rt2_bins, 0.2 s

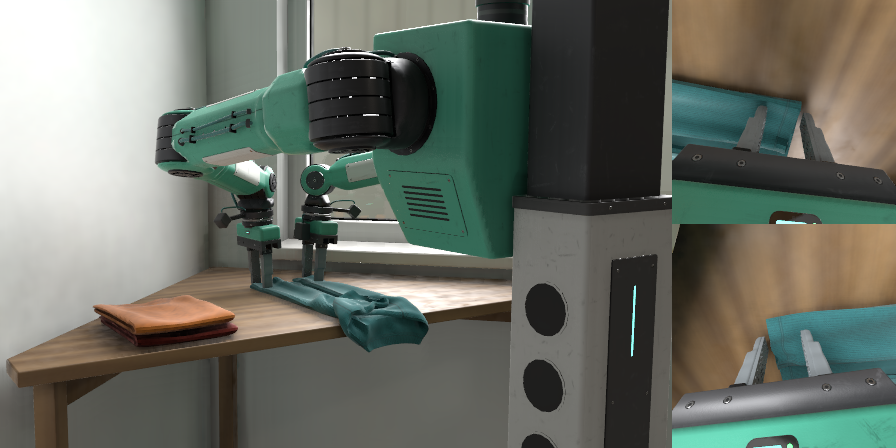R 719 -103 21, 0 7 -100, -100 1 0, 40. L 718 26 20, 0 -7 -100, 100 0 0, 40. Base. Camera -809 863 347, 82 -55 -12, -56 -83 1

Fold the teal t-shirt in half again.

0 128 128 125 128 128 128 163 128 128 125 128 128 128 162 128 128 128
